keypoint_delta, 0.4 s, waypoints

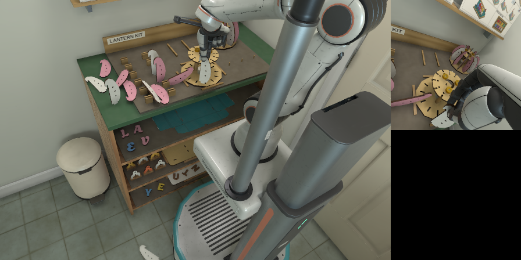R 80 641 965, -1 100 3, 20 -3 98, 1, tips 22 56 176, 33 79 178, 9 77 178, -14 60 80, -31 59 73. Base. Camera 1699, 5 75 65, 100 -7 0

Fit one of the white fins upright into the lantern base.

R558507544507500513520499497t502517494i498492497m499491496r500500500l501500500 B500500500
